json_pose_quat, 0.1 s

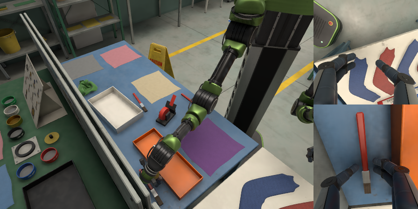R 726 -520 19, 0 0 -100, -74 67 0, 32, tips 0 -25 145, 12 24 147, -12 24 147. L 502 180 131, 15 8 -99, 85 49 17, 45, tips 0 32 145, 12 -31 147, -12 -31 147. Base. Camera 1064 -371 944, -67 -20 -72, -26 97 -3
{"right": {"position": [0.726, -0.520, 0.019], "rotation": [0.002, -0.406, 0.914, 0.001], "gripper": 0.032, "thumb": [0.000, -0.025, 0.145], "index": [0.012, 0.024, 0.147], "middle": [-0.012, 0.024, 0.147]}, "left": {"position": [0.502, 0.180, 0.131], "rotation": [0.043, 0.498, 0.863, 0.073], "gripper": 0.045, "thumb": [0.000, 0.032, 0.145], "index": [0.012, -0.031, 0.147], "middle": [-0.012, -0.031, 0.147]}, "base": [0.000, 0.000, 0.000]}

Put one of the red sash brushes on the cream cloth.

{"right": {"position": [0.727, -0.519, 0.015]}, "left": {"gripper": 0.046}}
